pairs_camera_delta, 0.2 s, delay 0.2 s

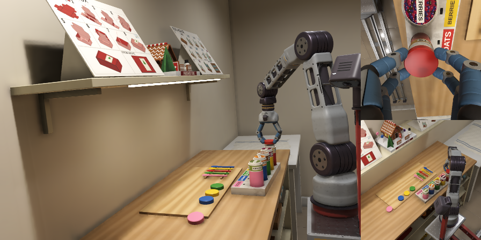R 441 100 1603, 8 99 12, -90 2 43, 38, tips 20 -26 146, 18 28 146, -18 27 146, -18 -26 146. Base. Camera 467, -9 -99 -11

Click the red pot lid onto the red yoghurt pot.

position x=+0 y=+15 z=+2 grip=-15 thumb thumb_x=-1 thumb_y=+23 thumb_z=-8 index index_x=+1 index_y=-33 index_z=-13 middle middle_x=+1 middle_y=-33 middle_z=-13 ring ring_x=+1 ring_y=+32 ring_z=-13
